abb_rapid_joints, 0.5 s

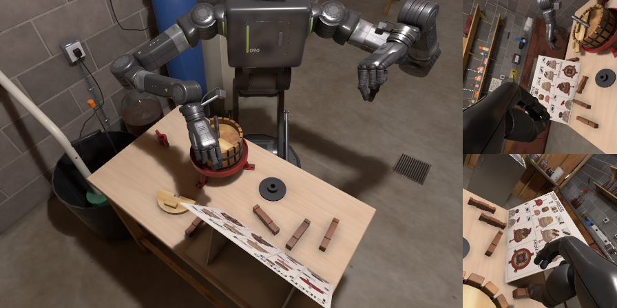R joints 65 56 -60 118 50 -59 33, 514 -175 207, 23 7 -97, 86 45 23, 34, tips 15 22 124, 24 71 125, 7 71 126, -10 41 66, -21 39 60. L joints 66 61 -19 117 92 -85 -31, 442 260 403, 50 4 -87, -31 94 -13, 0, tips 15 -43 123, 24 -50 125, 6 -51 125, -10 -41 60, -21 -40 54. Torso joints 266. Base. Camera 1085 -76 949, -63 -4 -78, -3 100 -3
T_ROB_R: MoveAbsJ [64.5,56.1,-60.2,117.9,50.2,-58.8,33.1], vmax, fine, tool0;
T_ROB_R: g_MoveTo 33.9;
T_ROB_R: Set_thumb [14.7,22.4,124.3];
T_ROB_R: Set_index [23.7,71.5,125.1];
T_ROB_R: Set_middle [6.6,71.1,125.6];
T_ROB_R: Set_ring [-9.9,40.6,66.4];
T_ROB_R: Set_little [-21.4,39.3,59.9];
T_ROB_L: MoveAbsJ [66.0,60.7,-19.3,117.4,92.2,-84.9,-30.6], vmax, fine, tool0;
T_ROB_L: g_MoveTo 0.0;
T_ROB_L: Set_thumb [15.1,-42.9,123.1];
T_ROB_L: Set_index [24.3,-50.4,125.5];
T_ROB_L: Set_middle [5.7,-51.1,124.8];
T_ROB_L: Set_ring [-9.5,-41.2,60.1];
T_ROB_L: Set_little [-21.5,-40.3,54.4];
Set_torso [265.7];
Set_base [0.0,0.0,0.0];

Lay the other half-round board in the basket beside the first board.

T_ROB_R: MoveAbsJ [55.8,59.6,-59.1,106.2,42.8,-58.6,54.2], vmax, fine, tool0;
T_ROB_R: g_MoveTo 34.0;
T_ROB_R: Set_thumb [14.9,22.3,124.3];
T_ROB_R: Set_middle [6.6,70.7,125.1];
T_ROB_R: Set_ring [-9.9,40.6,66.6];
T_ROB_R: Set_little [-21.1,39.4,60.1];
T_ROB_L: MoveAbsJ [65.9,60.7,-19.3,117.4,92.2,-84.9,-30.6], vmax, fine, tool0;
T_ROB_L: Set_thumb [16.0,-44.2,122.7];
T_ROB_L: Set_index [23.6,-47.5,125.3];
T_ROB_L: Set_middle [6.3,-49.1,124.5];
T_ROB_L: Set_ring [-9.7,-41.5,59.4];
T_ROB_L: Set_little [-20.8,-39.7,53.9];
Set_base [0.0,-0.1,0.0];
